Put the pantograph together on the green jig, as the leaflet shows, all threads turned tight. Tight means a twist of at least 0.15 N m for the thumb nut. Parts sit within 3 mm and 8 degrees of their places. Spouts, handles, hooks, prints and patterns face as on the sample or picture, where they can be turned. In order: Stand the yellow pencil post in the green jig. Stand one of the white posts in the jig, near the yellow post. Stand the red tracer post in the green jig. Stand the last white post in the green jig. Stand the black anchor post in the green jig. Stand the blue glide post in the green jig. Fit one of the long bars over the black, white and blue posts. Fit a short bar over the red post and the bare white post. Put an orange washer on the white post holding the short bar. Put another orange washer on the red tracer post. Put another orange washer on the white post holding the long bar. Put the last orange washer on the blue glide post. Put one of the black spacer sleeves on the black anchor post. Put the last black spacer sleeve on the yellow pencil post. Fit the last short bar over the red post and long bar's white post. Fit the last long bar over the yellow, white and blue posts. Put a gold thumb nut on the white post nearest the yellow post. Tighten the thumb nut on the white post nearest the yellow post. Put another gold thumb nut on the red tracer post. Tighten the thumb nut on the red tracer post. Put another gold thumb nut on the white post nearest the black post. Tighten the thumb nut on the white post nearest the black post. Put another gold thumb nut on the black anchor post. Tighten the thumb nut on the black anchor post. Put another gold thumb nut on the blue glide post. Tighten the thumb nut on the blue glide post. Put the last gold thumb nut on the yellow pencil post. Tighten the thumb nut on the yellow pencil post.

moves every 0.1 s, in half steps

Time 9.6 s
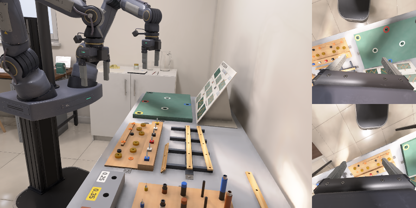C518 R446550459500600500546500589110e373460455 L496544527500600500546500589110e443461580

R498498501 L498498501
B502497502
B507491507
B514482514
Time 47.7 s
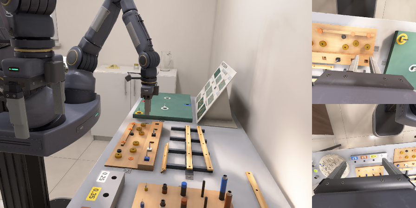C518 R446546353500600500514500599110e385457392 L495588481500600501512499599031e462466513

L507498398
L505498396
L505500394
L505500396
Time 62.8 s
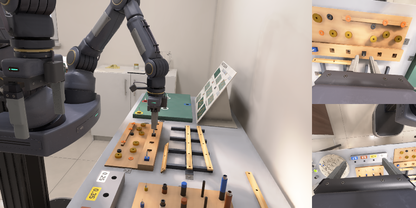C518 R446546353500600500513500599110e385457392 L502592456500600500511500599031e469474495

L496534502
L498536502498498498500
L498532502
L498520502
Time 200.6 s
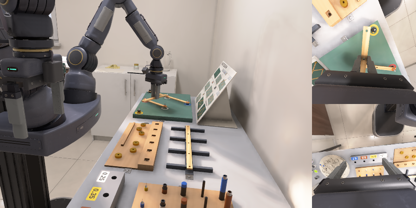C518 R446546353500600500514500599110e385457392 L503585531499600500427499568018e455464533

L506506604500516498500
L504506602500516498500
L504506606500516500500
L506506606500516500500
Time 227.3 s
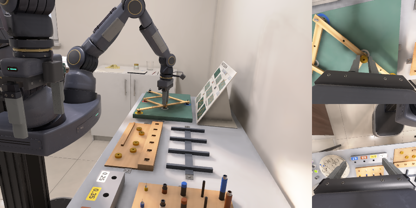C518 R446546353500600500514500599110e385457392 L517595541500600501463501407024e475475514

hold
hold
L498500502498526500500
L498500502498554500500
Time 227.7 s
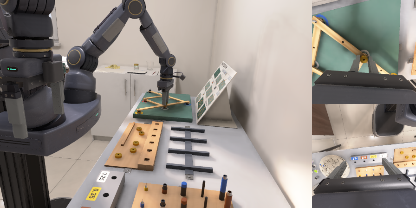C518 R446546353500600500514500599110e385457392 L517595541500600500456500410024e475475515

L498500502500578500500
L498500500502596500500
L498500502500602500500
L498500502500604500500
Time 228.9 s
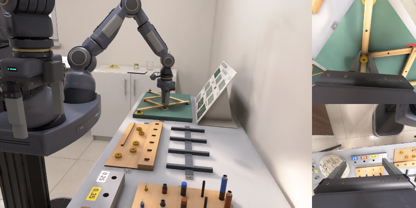C518 R446546353500600500514500599110e385457392 L517595541500600499448501585024e468474538

L498500502502602500500
L498500502500604500500
L498500502500602500500
L498500502502604500500
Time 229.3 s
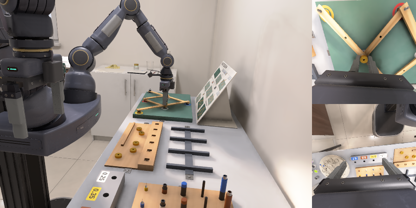C518 R446546353500600500514500599110e385457392 L516595541500600499523501597024e467476545

L498500502502604500500
L498500500500602500500
L500500500500604500500
L500500500500604500500
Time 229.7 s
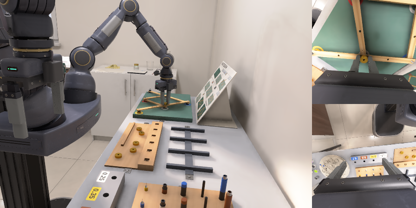C518 R446546353500600500514500599110e385457392 L517595541500600500590500544024e465478550

L498500500500602500500
L498500500500602498500
L498500500500606500500
L498500500500602500500
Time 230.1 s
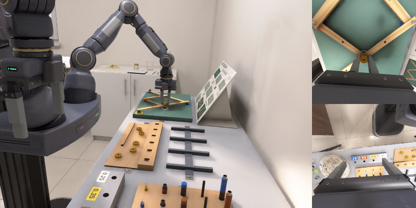C518 R446546353500600500514500599110e385457392 L517595541500600500595500469024e464480556

L498500500500586500500
L498500500500566500510e495514522
L498500500500538500508
L498500500500512500500
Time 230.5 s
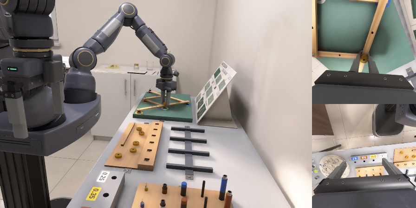C518 R446546353500600500514500599110e385457392 L517595541500600500569500428024e463483560

hold
hold
hold
L498498500500494500500
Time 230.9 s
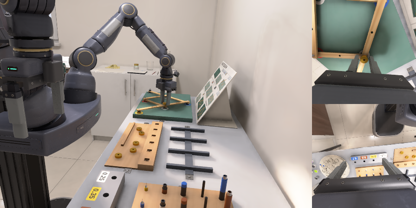C518 R446546353500600500514500599110e385457392 L517595541500600500568500427032e463483560

L498498500500474500500
L498498500500448500500
L498498500500422500500
L498498500500404498500
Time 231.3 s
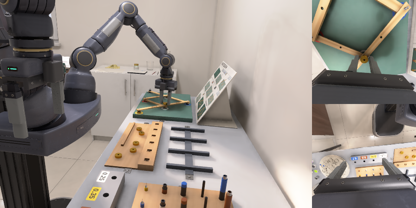C518 R446546353500600500514500599110e385457392 L517595541500600500594500465032e464481557

L498498500500396498500
L498498500500394500500
L498498500500394500500
L500498500500394500500
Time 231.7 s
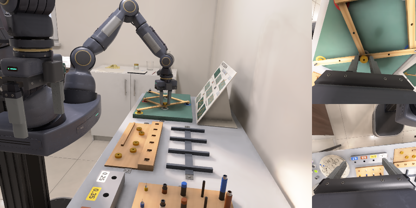C518 R446546353500600500514500599110e385457392 L517595541500600500591500542032e465478552

L498498500500394500500
L498500500500396500500
L498500500498396500500
L498498500498394500500
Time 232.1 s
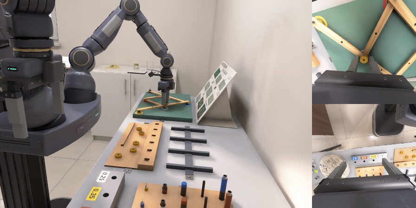C518 R446546353500600500514500599110e385457392 L517595541500600500542500591032e467476546

L498498500500396500500
L498498500500394500500
L498498500500394500500
L498498500500396500500
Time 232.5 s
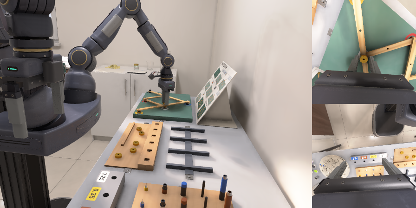C518 R446546353500600500514500599110e385457392 L517595541500600500457500590032e468475539

L498500500500396500500
L498500500500394500500
L498498500500394500500
L500498500500396500500
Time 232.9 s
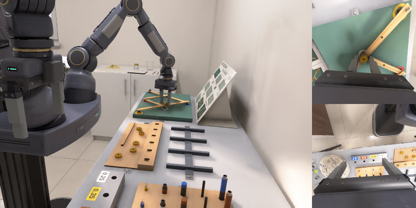C518 R446546353500600500514500599110e385457392 L516595541500600500405500533032e470474532

L500498500500394500500
L498498500500396500500
L498498500500396500500
L498500500500394500500
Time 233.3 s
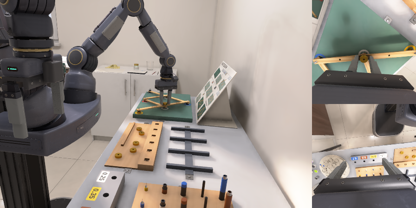C518 R446546353500600500514500599110e385457392 L517595541500600500407500464032e473474523

L498500502500396498500
L498500502500398500500e509506468
L498498500500414500500
L498498500500434500500
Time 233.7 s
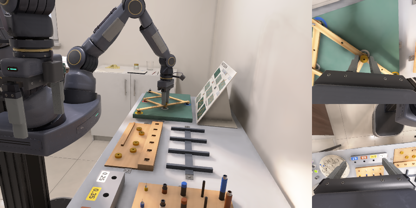C518 R446546353500600500514500599110e385457392 L517595541500600500456500410032e475475516

L498498500500464500500
hold
hold
L498500502500500500468
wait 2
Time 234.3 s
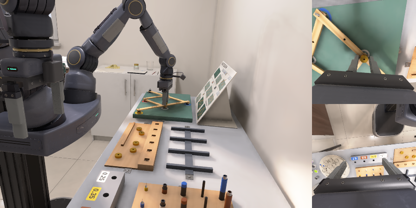C518 R446546353500600500514500599110e385457392 L517595541500600500471500404032e475476514

hold
hold
hold
hold
hold
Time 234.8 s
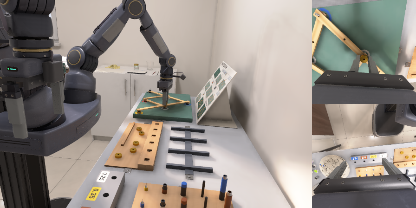C518 R446546353500600500514500599110e385457392 L517595541500600500471500404024e475476514

L498498500500526500500
L498498500500556500500
L498498500500580500500
L498498500500598500500
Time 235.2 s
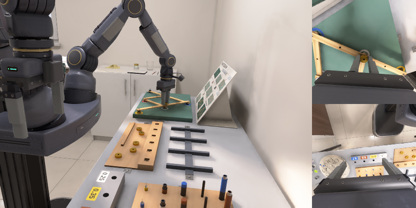C518 R446546353500600500514500599110e385457392 L517595541500600501431500428024e474475518

L498498500498604500500
L498498500498602500500
L498498500500604500500
L498498500500606500500
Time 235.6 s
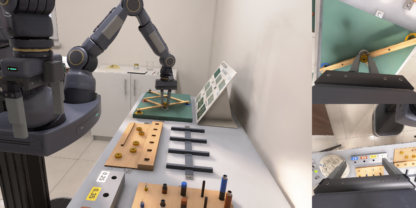C518 R446546353500600500514500599110e385457392 L517595541500600500400500499024e472474526

L498498500500606500500
L498498500500604500500
L498498500500606500500
L498498500500602502500
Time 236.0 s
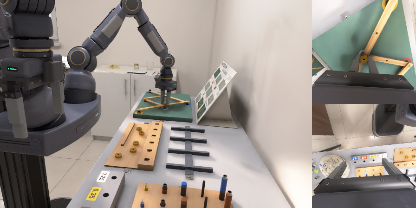C518 R446546353500600500514500599110e385457392 L517595541500600500429500571024e469474534

L498498502500606502500
L498498502500604500500
L496500502500604500500
L498500502500604500500
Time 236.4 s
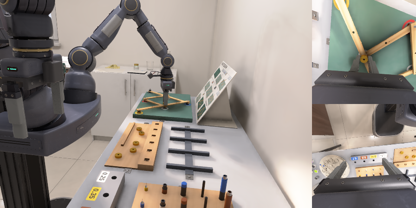C518 R446546353500600500514500599110e385457392 L517595541500600500500500600024e468475541

L498500502500604500500
L498498502502604500500
L498498502502606500500
L498498502500604500500
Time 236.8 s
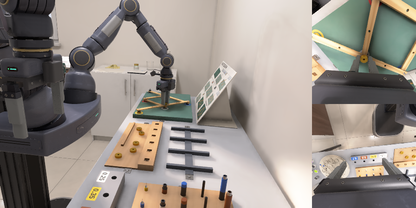C518 R446546353500600500514500599110e385457392 L517595541500600500571500570024e466477547

L498498502500606498500
L498498500500606498500
L498500500500606500500
L498500500502604500500
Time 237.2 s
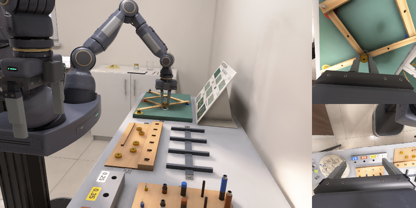C518 R446546353500600500514500599110e385457392 L517595541500600500600500498024e464479553

L498498500500604500500
L498498500500602500500
L498500500500588500500
L498500500500566500510
